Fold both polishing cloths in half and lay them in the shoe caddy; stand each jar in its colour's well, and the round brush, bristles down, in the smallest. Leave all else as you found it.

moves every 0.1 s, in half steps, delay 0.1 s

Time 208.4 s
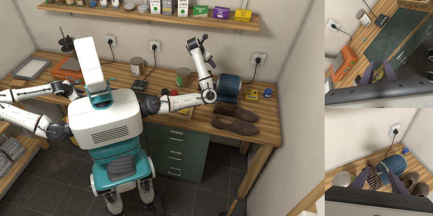C546 R569716562549578540563500422070e558714479 L368743517517576562561542432034e300676432

B500500584
B500500585
B500500585
B500500584
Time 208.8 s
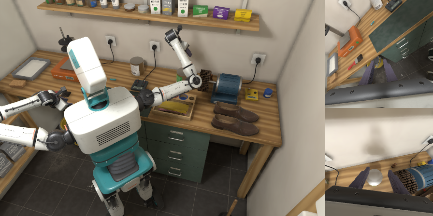C546 R531716593537578551581500441070e541714510 L348743498500576565576542450034e303676399

B500500582
B500500580
B500500578
B500500575
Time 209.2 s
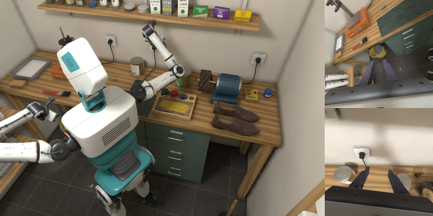C546 R493716611525578557592500460070e517714536 L335743479486576563585542468034e315676369

B500500572
L499500502 B500500569
B500500565
B500500560
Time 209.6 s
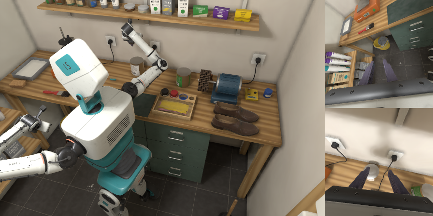C546 R451716621512578562598500481070e492714553 L326743457473576559590542487034e331676345

R503498499 B500500555
B500500550
B500500544
B500500539
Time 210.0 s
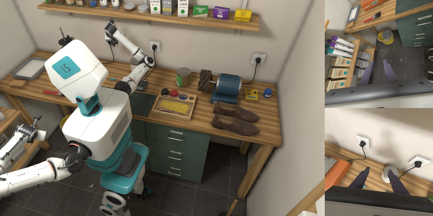C546 R415716622500578563600500500070e470714561 L323743438462576552591542504034e347676330

B500500533
R502500501 B500500527
L501500503 B500500520
B500500514
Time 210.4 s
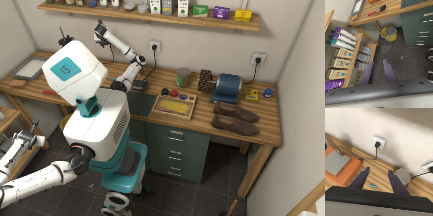C546 R399716620495578563600500508070e456714565 L323743428458576549590542512034e357676322

R502502501 B500500507
B497500502
R502500501 B490500500
B479500500
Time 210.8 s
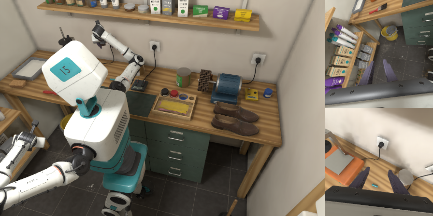C546 R395716619493578562599500511070e453714565 L323743426457576548590542514034e361675321

B467500500
B456500500
B448500500
B442500500
